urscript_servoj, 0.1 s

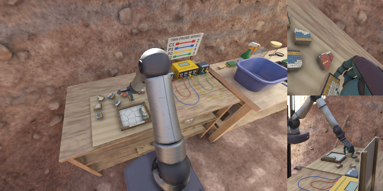R joints 4 43 4 101 64 -2 -67, 621 17 81, 0 0 -100, 100 2 0, 32, tips 15 14 124, 15 78 125, 6 44 65, -10 41 57, -21 41 52. Torso joints 740. Base. Camera 16 127 783, 62 -23 -75, -34 -94 0
servoj([0.0630, 0.7530, 0.0774, 1.7565, 1.1206, -0.0273, -1.1744])
rq_move(170)
set_thumb([0.015, 0.014, 0.124])
set_index([0.015, 0.078, 0.125])
set_middle([0.006, 0.044, 0.065])
set_ring([-0.010, 0.041, 0.057])
set_little([-0.021, 0.041, 0.052])
set_torso([0.740])
set_base([0.000, 0.000, 0.0000])

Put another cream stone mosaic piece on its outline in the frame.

servoj([-0.1417, 0.7252, -0.1496, 1.7932, 1.2633, -0.0195, -1.0720])
rq_move(209)
set_thumb([0.016, 0.034, 0.121])
set_index([0.017, 0.059, 0.122])
set_middle([0.006, 0.045, 0.063])
